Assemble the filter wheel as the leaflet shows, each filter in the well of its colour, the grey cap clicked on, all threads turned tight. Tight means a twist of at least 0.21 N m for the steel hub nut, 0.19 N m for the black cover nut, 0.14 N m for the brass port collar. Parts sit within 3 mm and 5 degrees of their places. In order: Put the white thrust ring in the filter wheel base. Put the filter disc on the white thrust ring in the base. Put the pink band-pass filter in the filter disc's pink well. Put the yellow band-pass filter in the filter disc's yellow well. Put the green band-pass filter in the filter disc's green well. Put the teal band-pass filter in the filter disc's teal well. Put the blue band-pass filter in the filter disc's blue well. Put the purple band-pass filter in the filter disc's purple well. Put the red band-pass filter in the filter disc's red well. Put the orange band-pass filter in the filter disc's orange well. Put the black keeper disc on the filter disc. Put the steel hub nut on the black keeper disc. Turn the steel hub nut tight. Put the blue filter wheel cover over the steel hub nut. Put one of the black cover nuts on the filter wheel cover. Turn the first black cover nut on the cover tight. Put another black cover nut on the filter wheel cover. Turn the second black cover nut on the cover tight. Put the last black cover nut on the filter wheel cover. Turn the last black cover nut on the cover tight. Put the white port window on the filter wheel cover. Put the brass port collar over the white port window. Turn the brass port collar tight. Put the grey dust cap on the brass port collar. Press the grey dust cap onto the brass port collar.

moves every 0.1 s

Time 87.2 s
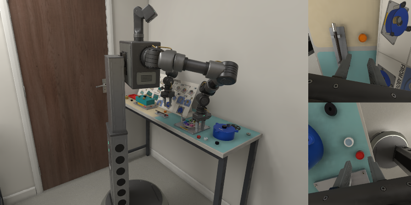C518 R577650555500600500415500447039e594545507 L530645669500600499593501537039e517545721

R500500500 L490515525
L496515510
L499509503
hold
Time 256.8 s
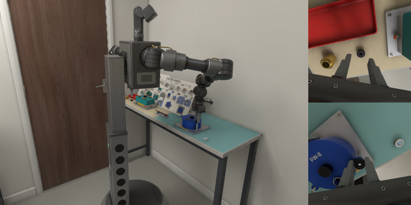C518 R578643578500600500524500403024e596544528 L444649759500600501519501402040e412536730

R499500500500520500500
R499500500500520500500
R499500500500520500500e500500501
R499500500500519500500
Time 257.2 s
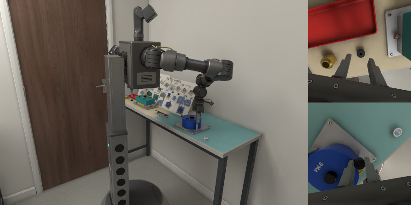C518 R578643578500600500497500400024e595545528 L444649759500600501519501402040e412536730

R499500501500519500500
R499500501500520500500
R499500501500521500500
R499500501500520500500
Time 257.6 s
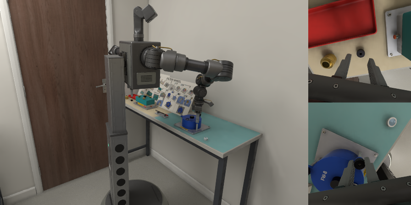C518 R578643578500600500471500404024e595546528 L444649759500600501519501402040e411536729

R499500501500520500500
R499500501500520500500
R499500501500520500500
R499500501500522501500
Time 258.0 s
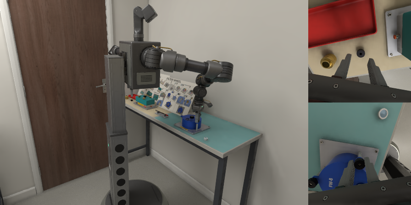C518 R578643578500600500447500416024e595547527 L444649759500600501519501402040e411536729

R499500501500535501500
R499500501500547500500e499505498
R500500500500492500500
hold
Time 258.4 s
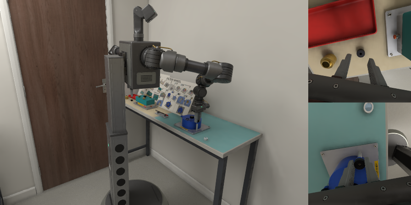C518 R578643578500600500433500426024e595548526 L444649759500600501519501402040e412536730

hold
R500500500500497500500
hold
R500500500500501500500
R500500500500508500500
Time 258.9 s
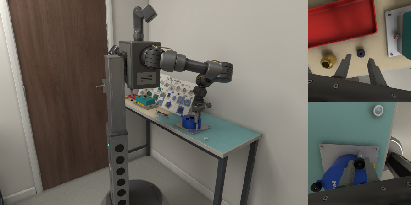C518 R578643578500600500439500421024e595548527 L444649759500600501519501402040e412536730

R500500500500516500500
R500500500500520500500
R500500500500521500500
R500500500500521500500
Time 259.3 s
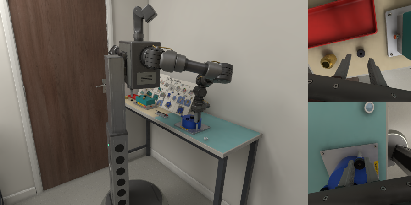C518 R578643578500600500423500437024e595549526 L444649759500600501519501402040e412536730

R500500500500521500500
R500500500500521500500e501496502
R500500500500520500500e502491504
R500500500500520500500
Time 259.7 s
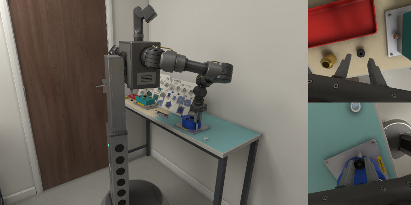C518 R578643578500600500408500460024e595548527 L444649759500600501519501402040e411536729

R500500500500521500500
R500500500500521500500
R500500500500521500500
R500500500500520500500
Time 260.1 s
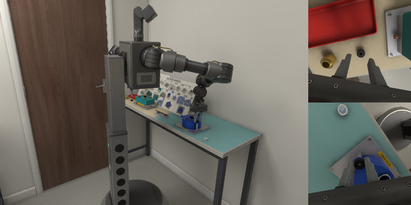C518 R578643578500600500401500487024e595549526 L444649759500600501519501402040e411536729

R500500500500520500500
R500500500500521500500
R500500500500519500500e500500500
R500500500500513500500
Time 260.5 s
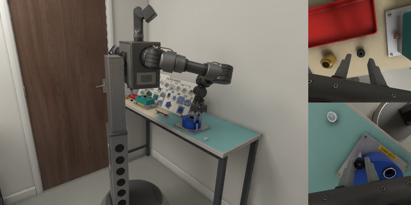C518 R578643578500600500401500513024e595550526 L444649759500600501519501402040e411536729

hold
hold
R500500500500500500510
R500500500500500500506
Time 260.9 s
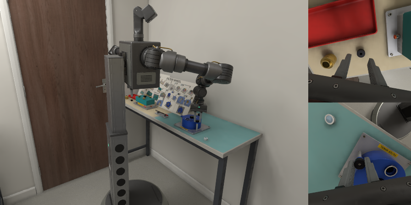C518 R578643578500600500402500518025e595549526 L444649759500600501519501402040e411536729

hold
hold
hold
R500496500e501494502
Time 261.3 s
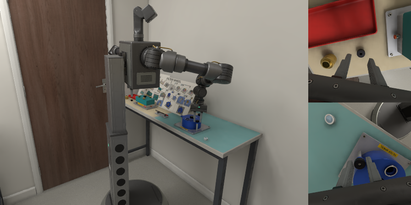C518 R578643578500600500402500518030e595549526 L444649759500600501519501402040e411536729

R500490500500500500483e503484504
R500489501500486500500e504479505
R500491501500465500500e503482505
R500492501501447500500e502484504
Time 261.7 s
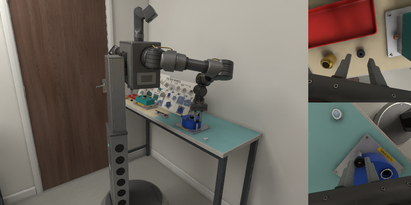C518 R578641578500600500400499490024e595544528 L444649759500600501519501402040e411536729

R500494501501441500500
R500495501500440500500
R500496501500440499500
R500496501500440500500
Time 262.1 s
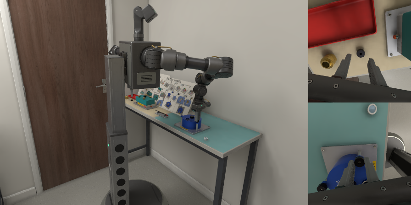C518 R578641578500600500438500422024e596541530 L444649759500600501519501402040e411536729

R500496501501440500500e501488504
R500496501501454500500e501487504
R500496501500476500500e501492502
Re500497502
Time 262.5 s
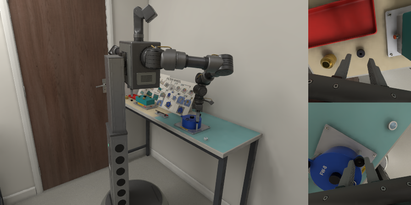C518 R578641578500600500485500401024e596538531 L444649759500600501519501402040e411536729

R500496501500499500500
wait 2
R500497501
R500499501
R500502501
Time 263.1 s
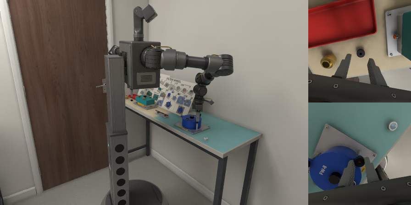C518 R578641578500600500485500401024e596538531 L444649759500600501519501402040e411536729

R500505501
R500508501
R500511501
R500514501
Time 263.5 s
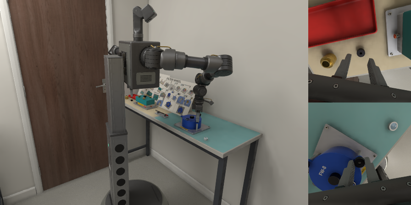C518 R578642578500600500485500401025e596539531 L444649759500600501519501402040e412536730

R500514501
R500512501500505500500
R500511501500523500500
R500512501500542500500
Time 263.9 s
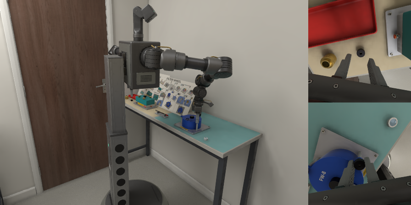C518 R578644578500600500468500405024e596542531 L444649759500600501519501402040e412536730

R500514501500554500500
R500515500500556500500
R500516500499557500500
R500517500499558501500
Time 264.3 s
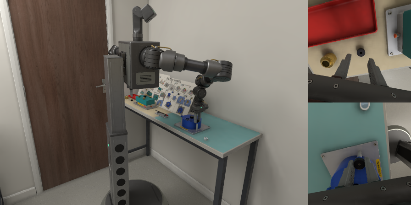C518 R577644579501600501414501450024e595546527 L443649759500600501519501402040e412536730

R501517499498558501500
R501518498499557501500
R500517498499559501500
R500511501501557500500
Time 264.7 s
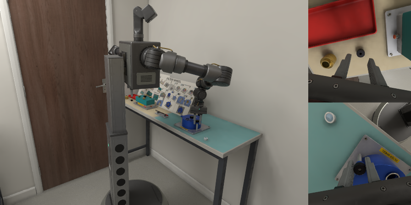C518 R577647577499600499402499520026e594553526 L444649759500600501519501402040e411536729

R501511504501558499500
R502512507501559498500
R505511510501557498500
R508510511501541499500 L503503503
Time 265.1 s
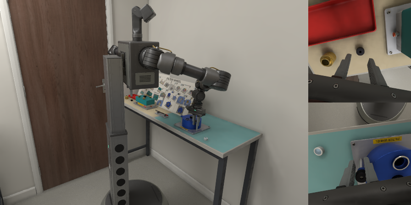C518 R574649576499600499438500579020e592559523 L443649758500600501519501402040e411536729

R511509512
hold
R515508511 L506502503
hold
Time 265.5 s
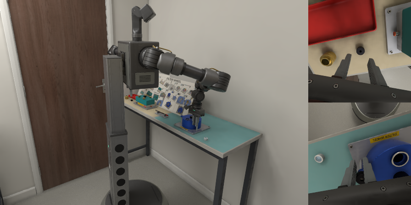C518 R574649576499600499445500583016e592560523 L442649758501600501519501402040e411536729

R516505512501504498495e502495506
R518499513e505485509
R521491515e506480511
R525480517e507474510
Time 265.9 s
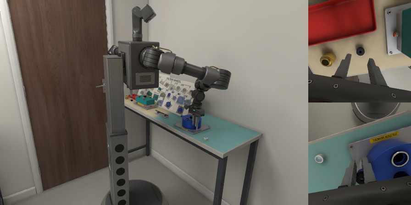C518 R574649576498600498446500584016e593557525 L443649758500600501519501402040e411536729

R527471520502503497500e508468509
R503502503500500500500
hold
hold
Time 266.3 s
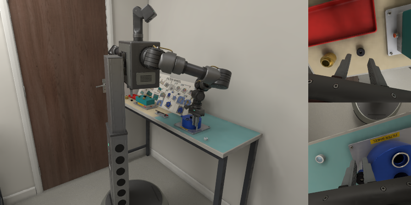C518 R573649575497600497445501583015e593556525 L444649759500600501519501402040e411536729

hold
R505501504500501500500
hold
R503500501500501501508
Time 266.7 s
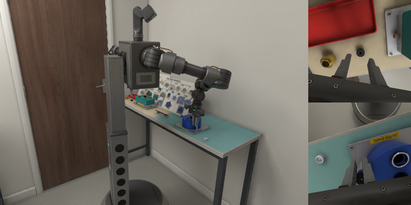C518 R573649575497600497445501584015e593557525 L444649759500600501519501402040e412536730

R500498499
R499495498e502494498
R498491497501500499500e504486499
R499485497e505480501
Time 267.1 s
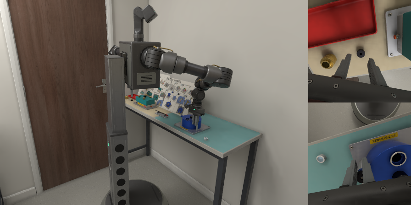C518 R573647575498600499445500584013e594554525 L444649759500600500519501402040e411536729

R499481497501500499500e505478499
R500478499501500499500e504481498
R501479500501501498500e502490497
R504485502e501495498
